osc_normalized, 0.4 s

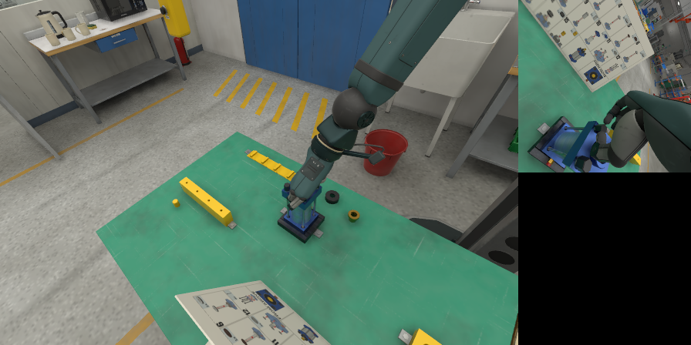R 388 556 170, 27 -17 -95, 8 99 -15, 9, tips 17 30 106, 18 64 108, 7 43 74. Base. Camera 184 859 645, 52 -46 -72, -74 -67 -11

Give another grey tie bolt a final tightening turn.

[0.000, 0.000, 0.000, 0.000, 0.000, 0.000, 0.94, 0.000, -0.011, 0.001, 0.008, -0.031, 0.001, 0.000, 0.000, 0.000, 0.000, 0.000, 0.000]
